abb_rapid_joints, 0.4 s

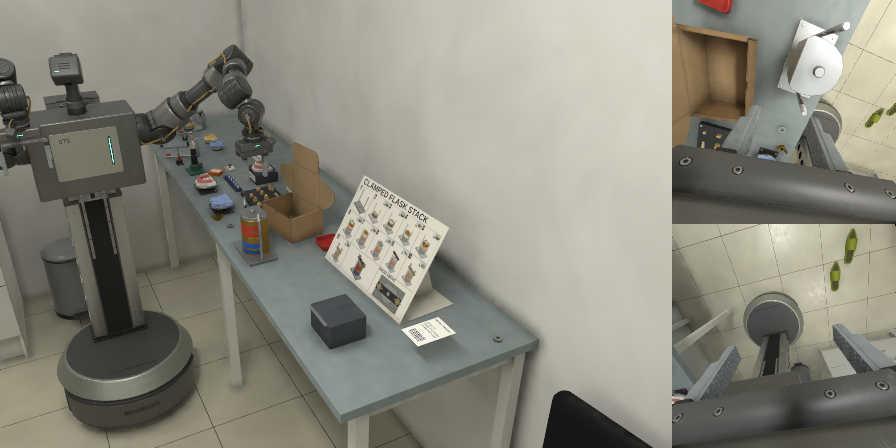R joints 142 31 -89 126 -84 53 -171, 342 -182 350, 0 0 -100, 0 -100 0, 110. L joints -31 137 28 95 -73 38 -48, 491 470 253, 1 0 -100, 12 -99 0, 55. Torso joints 699. Base. Camera 2267 -134 1039, -79 40 -46, 45 89 -1
T_ROB_R: MoveAbsJ [142.4,30.5,-88.9,125.8,-83.8,52.7,-171.0], vmax, fine, tool0;
T_ROB_R: g_MoveTo 110.0;
T_ROB_L: MoveAbsJ [-31.0,137.2,28.4,94.8,-72.6,37.7,-47.7], vmax, fine, tool0;
T_ROB_L: g_MoveTo 54.8;
Set_torso [698.9];
Set_base [0.0,0.0,0.0];

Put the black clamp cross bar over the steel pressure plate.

T_ROB_R: MoveAbsJ [142.4,30.4,-88.9,125.7,-83.8,52.7,-171.0], vmax, fine, tool0;
T_ROB_L: MoveAbsJ [-12.4,133.2,10.4,102.7,-73.1,39.4,-44.7], vmax, fine, tool0;
Set_base [0.1,0.0,0.0];
